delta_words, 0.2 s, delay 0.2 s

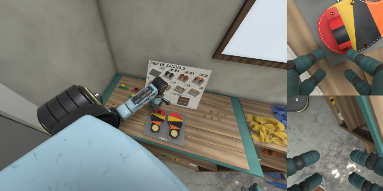R 425 604 -94, 13 98 13, 71 -18 68, 38, tips 19 -27 111, 19 27 111, -19 27 111, -19 -26 111. L 85 628 380, 0 100 0, -65 0 -76, 31, tips 18 24 131, 19 -23 131, -19 -23 131, -19 23 131. Base. Head 46 53. Camera 1564, 0 80 60, 100 0 0

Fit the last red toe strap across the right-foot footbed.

R right 0t500501500i500501501m500500500r500500500 L left 40 up 3 away 54 cw 38 close 1i500500500m500500500r500500500 B500500500
